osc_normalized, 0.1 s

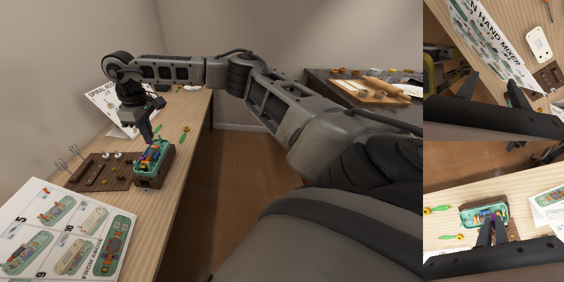R 516 -122 247, -1 0 -100, -69 72 0, 9. L 331 200 344, 0 0 -100, 100 0 0, 60. Base. Head -40 42. Camera 105 -53 549, 57 -47 -67, -64 -77 0

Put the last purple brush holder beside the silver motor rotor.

[0.027, 0.011, -0.122, 0.000, 0.000, 0.000, 1.00, 0.000, 0.000, 0.000, 0.000, 0.000, 0.000, -0.09, 0.000, 0.000, 0.000, 0.000, 0.000]
